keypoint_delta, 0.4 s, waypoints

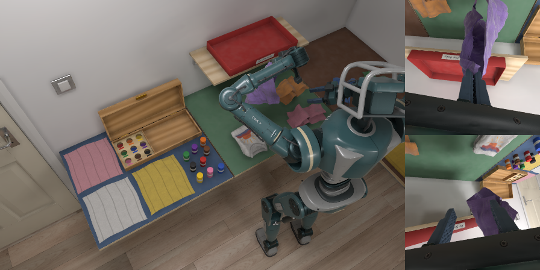R 546 1243 1028, -79 55 27, -33 -1 -94, 60. L 337 1053 1036, -19 80 57, -95 -1 -31, 2. Base. Camera 1570, 2 84 54, 100 -2 0

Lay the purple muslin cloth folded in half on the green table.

R495505497503496507498495509 L516499514480502484469502487
